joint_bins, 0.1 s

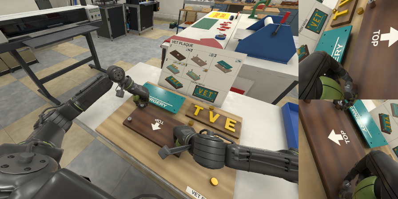R joints 71 25 -89 131 36 -85 74, 348 21 50, 1 0 -100, 86 51 1, 4, tips 15 33 124, 16 60 125, 6 44 71, -10 40 63, -21 39 57. L joints 38 49 -28 98 79 -79 -31, 486 248 51, -1 1 -100, -51 86 1, 4, tips 15 -34 124, 15 -61 125, 6 -44 71, -10 -40 63, -21 -39 57. Torso joints 409. Base. Camera 97 35 531, 65 29 -70, 40 -92 0

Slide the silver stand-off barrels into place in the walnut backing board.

128 128 128 128 128 128 128 0 128 128 128 128 128 128 128 128 128 128 128 128 128 128 127 128 128 128 128 128 128 128 0 128 128 128 128 128 128 128 128 128 128 128 128 128 128 127 128 128 128 128
